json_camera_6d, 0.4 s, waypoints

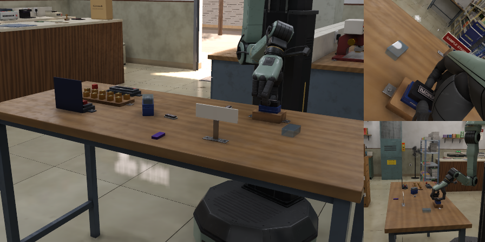R 288 -53 1384, -3 97 26, -51 21 -83, 15, tips 22 32 128, 23 79 130, 8 53 88, -14 48 78. Base. Camera 403, 1 -96 -29
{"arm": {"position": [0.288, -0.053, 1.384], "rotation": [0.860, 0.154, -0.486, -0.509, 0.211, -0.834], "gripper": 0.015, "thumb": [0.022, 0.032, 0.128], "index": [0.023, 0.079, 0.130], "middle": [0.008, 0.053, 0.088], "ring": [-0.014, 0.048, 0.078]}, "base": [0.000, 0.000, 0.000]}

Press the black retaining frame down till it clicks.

{"arm": {"position": [0.288, -0.054, 1.383], "rotation": [0.860, 0.154, -0.486, -0.509, 0.210, -0.834], "gripper": 0.000, "thumb": [0.023, 0.043, 0.125], "index": [0.025, 0.068, 0.127], "middle": [0.008, 0.052, 0.083], "ring": [-0.014, 0.048, 0.073]}, "base": [0.000, 0.000, 0.000]}
